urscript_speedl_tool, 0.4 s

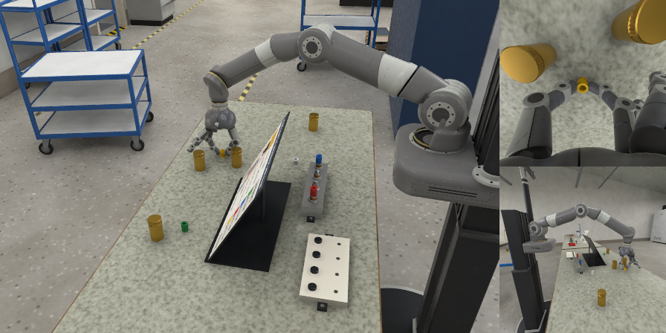R -118 822 1418, 0 100 0, -97 0 23, 16, tips 0 -21 176, 30 117 163, 0 18 178, -30 112 168. Base. Camera 854, -1 54 84, 100 2 0

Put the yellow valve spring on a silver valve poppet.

speedl(in_tool([-0.005, -0.083, -0.102, 0.00, -0.01, -0.03]), a=5)
rq_move(254)
set_thumb([0.000, 0.000, 0.000])
set_index([0.000, -0.023, 0.015])
set_middle([0.000, 0.000, 0.000])
set_ring([0.000, -0.007, 0.005])
set_base([0.000, 0.000, 0.000])
